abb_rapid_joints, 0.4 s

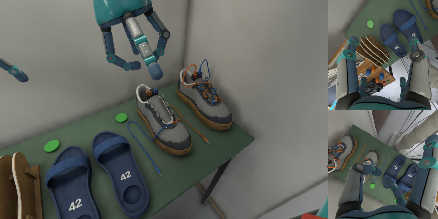R joints 73 42 -75 101 97 -99 0, 368 -172 322, -33 -16 -93, 25 93 -25, 15, tips 0 -14 111, 96 0 108, 0 14 111, -96 0 108. L joints 74 30 -69 84 -101 89 -23, 480 88 312, 0 0 -100, 0 -100 0, 126, tips 0 73 123, 73 0 123, 0 -73 123, -73 0 123. Torso joints 665. Base. Head -36 44. Camera 142 -48 462, 58 -42 -70, -59 -81 0
T_ROB_R: MoveAbsJ [73.5,42.1,-74.7,100.8,97.3,-98.9,0.5], vmax, fine, tool0;
T_ROB_R: g_MoveTo 14.5;
T_ROB_R: Set_thumb [0.0,-13.9,111.0];
T_ROB_R: Set_index [96.1,0.0,108.4];
T_ROB_R: Set_middle [0.0,14.0,111.3];
T_ROB_R: Set_ring [-96.1,0.0,108.4];
T_ROB_L: MoveAbsJ [73.7,30.1,-68.9,84.4,-101.2,89.3,-23.0], vmax, fine, tool0;
T_ROB_L: g_MoveTo 126.1;
T_ROB_L: Set_thumb [0.0,72.7,123.1];
T_ROB_L: Set_index [72.8,0.0,123.1];
T_ROB_L: Set_middle [0.0,-72.8,123.1];
T_ROB_L: Set_ring [-72.8,0.0,123.1];
Set_torso [664.6];
Set_base [0.0,0.0,0.0];
Set_head [-36.0,44.4];

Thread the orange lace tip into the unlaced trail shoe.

T_ROB_R: MoveAbsJ [68.8,40.0,-70.0,102.1,92.6,-100.0,-4.8], vmax, fine, tool0;
T_ROB_R: g_MoveTo 14.4;
T_ROB_R: Set_thumb [0.0,-13.9,111.1];
T_ROB_R: Set_index [95.8,0.0,108.6];
T_ROB_R: Set_middle [0.0,13.9,111.4];
T_ROB_R: Set_ring [-95.8,0.0,108.6];
